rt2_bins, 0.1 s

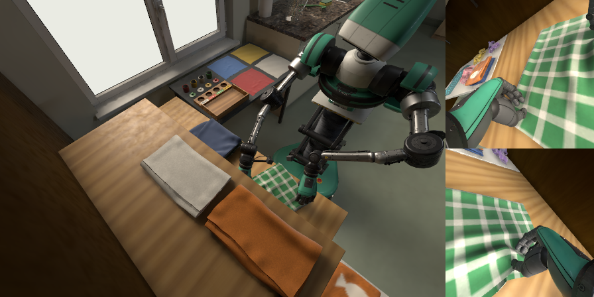R 705 -103 17, 2 3 -100, 91 42 3, 21, tips 15 28 124, 21 64 125, 4 65 125, -13 60 122, -28 61 109. L 563 107 15, 4 1 -100, -90 -44 -4, 12, tips 15 -35 123, 21 -61 126, 4 -61 125, -12 -56 122, -27 -58 110. Base. Camera 1042 139 949, -39 -43 -81, -69 72 -6

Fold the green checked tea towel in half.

0 129 129 128 128 128 132 201 128 128 128 128 128 128 128 128 128 128 128 128 128 128 128 125 126 128 128 128 132 217 128 128 128 128 128 128 128 128 128 128 128 128 128 128 128 128 128 128
